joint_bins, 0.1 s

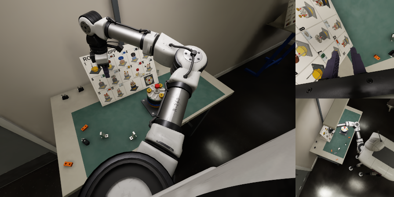R joints 51 102 -81 96 103 -96 141, 761 -8 1081, 3 2 -100, -100 7 -3, 26. Torso joints 684. Base. Head -21 51. Camera 241 -27 1470, 59 -22 -78, -36 -93 0

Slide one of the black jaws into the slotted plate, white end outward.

114 128 124 118 126 131 131 60 128 128 128 128 128 128
